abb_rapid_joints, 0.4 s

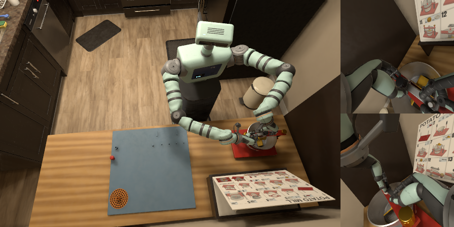R joints 82 25 -53 66 123 -45 44, 580 139 217, -42 82 -40, 89 45 0, 0, tips 13 31 105, 13 48 105, 5 37 62. L joints 115 51 -93 84 124 -125 158, 587 202 226, 0 0 -100, -47 -88 0, 33, tips 12 -16 105, 18 -62 106, 4 -62 105. Torso joints 230. Base. Camera 791 -400 1207, -42 9 -90, 24 97 -1
T_ROB_R: MoveAbsJ [82.2,25.0,-52.7,66.1,122.8,-44.5,44.0], vmax, fine, tool0;
T_ROB_R: g_MoveTo 0.0;
T_ROB_R: Set_thumb [13.0,30.6,104.7];
T_ROB_R: Set_index [13.3,48.4,105.3];
T_ROB_R: Set_middle [5.3,36.7,62.1];
T_ROB_L: MoveAbsJ [115.1,51.2,-93.0,84.4,123.9,-124.8,158.3], vmax, fine, tool0;
T_ROB_L: g_MoveTo 33.2;
T_ROB_L: Set_thumb [12.3,-16.4,104.7];
T_ROB_L: Set_index [18.0,-62.2,105.8];
T_ROB_L: Set_middle [3.6,-62.1,105.1];
Set_torso [229.9];
Set_base [0.0,0.0,0.0];

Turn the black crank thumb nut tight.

T_ROB_R: Set_thumb [12.9,30.8,103.8];
T_ROB_R: Set_index [13.5,48.0,104.9];
T_ROB_R: Set_middle [5.3,36.6,62.1];
T_ROB_L: MoveAbsJ [115.6,50.5,-93.8,83.5,125.3,-125.5,159.5], vmax, fine, tool0;
T_ROB_L: g_MoveTo 33.4;
T_ROB_L: Set_thumb [12.5,-16.3,104.7];
T_ROB_L: Set_index [17.9,-62.8,105.8];
T_ROB_L: Set_middle [3.6,-62.2,105.6];
